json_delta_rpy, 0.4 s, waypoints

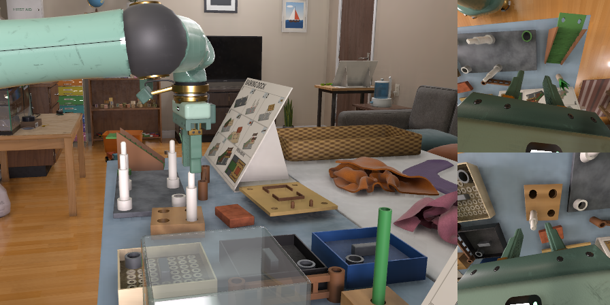R 524 -52 144, 1 0 -100, 0 100 0, 46. L 516 416 230, 1 0 -100, 39 92 0, 40. Base. Camera 306 -917 360, 31 93 -21, 95 -32 0

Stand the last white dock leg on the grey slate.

{"right": {"position": {"x": -0.3, "y": 0.6, "z": -66.5}, "rotation": {"roll": -0.1, "pitch": 0.2, "yaw": -0.1}}, "left": {"position": {"x": 0.3, "y": -0.1, "z": -0.2}}, "base": {"forward": 0.1, "left": -0.1, "turn_left": 0.0}}
